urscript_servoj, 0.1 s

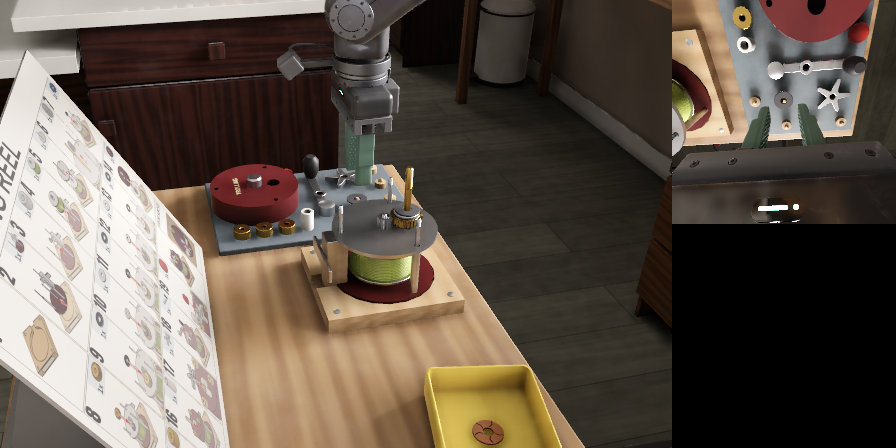R joints -3 53 76 0 52 -24, 628 -33 65, 0 0 -100, 45 -89 0, 33. Torso joints 471. Camera 480 811 515, 17 -83 -53, -98 -21 1
servoj([-0.0558, 0.9173, 1.3202, 0.0034, 0.9011, -0.4130])
rq_move(178)
set_torso([0.471])

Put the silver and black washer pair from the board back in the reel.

servoj([-0.0562, 0.9524, 1.3296, 0.0010, 0.8526, -0.4108])
